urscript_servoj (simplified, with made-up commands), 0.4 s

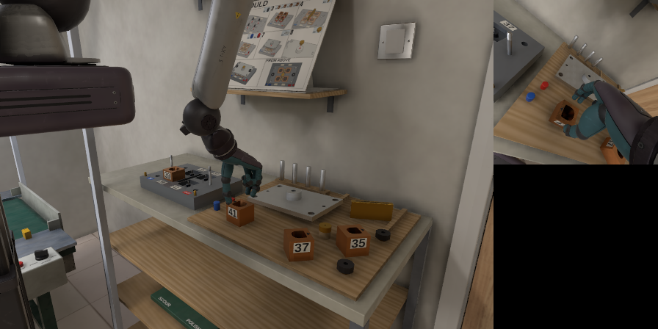R joints 12 68 11 127 0 -50 -17, 414 33 81, 0 0 -100, 99 12 0, 57, tips 15 11 125, 24 83 126, 6 83 126, -10 41 66, -21 39 60. Torso joints 874. Base. Camera -9 -557 380, 58 76 -29, 80 -60 -1
servoj([0.2047, 1.1833, 0.1924, 2.2105, -0.0037, -0.8751, -0.3034])
rq_move(105)
set_thumb([0.015, 0.011, 0.125])
set_index([0.024, 0.083, 0.126])
set_middle([0.006, 0.083, 0.126])
set_ring([-0.010, 0.041, 0.066])
set_little([-0.021, 0.039, 0.060])
set_torso([0.874])
set_base([0.000, 0.000, 0.0000])

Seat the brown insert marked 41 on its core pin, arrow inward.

servoj([0.2024, 1.2721, 0.1839, 2.1522, -0.0164, -0.8990, -0.2977])
rq_move(89)
set_thumb([0.015, 0.008, 0.125])
set_index([0.024, 0.086, 0.126])
set_middle([0.006, 0.086, 0.126])
